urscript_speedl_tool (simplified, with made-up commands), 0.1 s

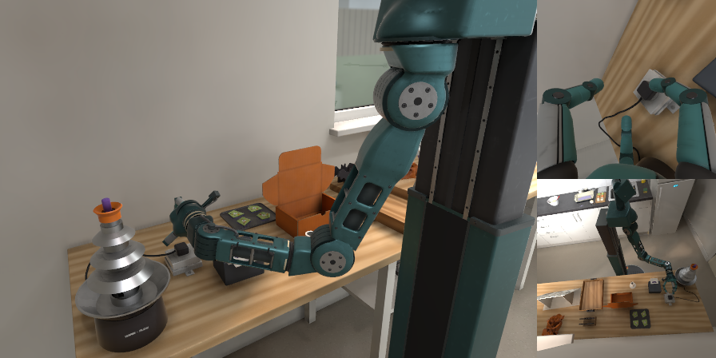R -259 462 853, -43 55 72, 28 83 -48, 76, tips 0 -46 153, 40 23 153, -40 23 153. Base. Camera 1387, -1 36 93, 100 3 0

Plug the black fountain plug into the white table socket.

speedl(in_tool([-0.001, -0.093, -0.147, 0.00, 0.00, 0.00]), a=5)
rq_move(117)
set_thumb([0.000, 0.000, 0.000])
set_index([0.000, 0.000, 0.000])
set_middle([0.000, 0.000, 0.000])
set_base([0.000, 0.000, 0.00])
